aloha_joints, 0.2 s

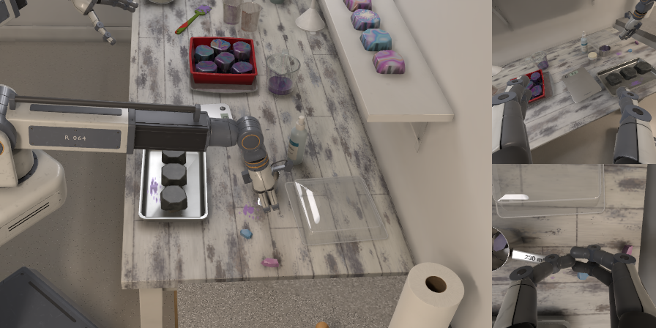R joints 43 85 147 -4 -67 89, 506 -618 77, 18 -25 -95, -67 -74 7, 0, tips 0 -7 129, 12 3 130, -12 4 131. L joints 3 100 17 54 -73 9, 584 5 317, 42 -76 -50, -90 -38 -20, 126, tips 0 75 145, 12 -74 147, -12 -74 147. Torso joints 715. Camera -533 -1256 1308, 61 43 -67, 63 -77 8
[0.047, 1.742, 0.017, 0.948, -1.268, 0.162, 1.00, 0.000, 0.075, 0.145, 0.012, -0.074, 0.147, -0.012, -0.074, 0.147, 0.755, 1.475, 0.147, -0.062, -1.166, 1.553, 0.00, 0.000, -0.007, 0.129, 0.012, 0.003, 0.130, -0.012, 0.004, 0.131, 0.715]

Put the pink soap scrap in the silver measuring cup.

[0.047, 1.742, 0.017, 0.948, -1.268, 0.162, 1.00, 0.000, 0.075, 0.145, 0.012, -0.074, 0.147, -0.012, -0.074, 0.147, 0.770, 1.486, 0.148, -0.053, -1.188, 1.545, 0.00, 0.000, -0.012, 0.129, 0.012, 0.009, 0.130, -0.012, 0.009, 0.131, 0.715]
